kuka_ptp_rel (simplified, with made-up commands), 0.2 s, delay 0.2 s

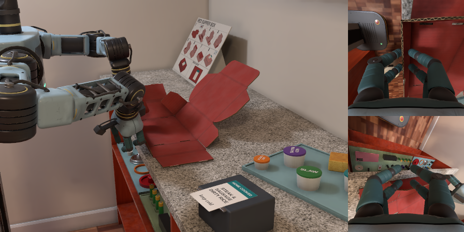R joints 86 94 -93 137 111 -60 -76, 329 -199 943, 4 57 -82, -37 77 52, 16, tips 19 -16 131, 19 16 131, -19 16 131, -19 -16 131. L joints 81 30 -82 120 78 -97 -90, 378 46 937, 12 1 -99, 99 2 12, 9, tips 19 12 131, 19 -13 131, -19 -13 131, -19 13 131. Torso joints 670. Base. Camera 178 -1279 1389, 24 91 -33, 96 -27 -3

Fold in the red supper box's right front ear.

R: PTP_REL {A1 -0.65, A2 -1.88, A3 -0.53, A4 -0.54, A5 -1.29, A6 1.32, A7 1.08}
R: GRIP(16.4)
L: PTP_REL {A1 0.10, A2 -0.06, A3 0.10, A4 -0.52, A5 0.10, A6 0.00, A7 -0.46}
L: GRIP(0.0)
L: SET_thumb({thumb_x 0.0, thumb_y -1.5, thumb_z 0.0})
L: SET_index({index_x 0.0, index_y 1.4, index_z 0.0})
L: SET_middle({middle_x 0.0, middle_y 1.4, middle_z 0.0})
L: SET_ring({ring_x 0.0, ring_y -2.8, ring_z 0.0})
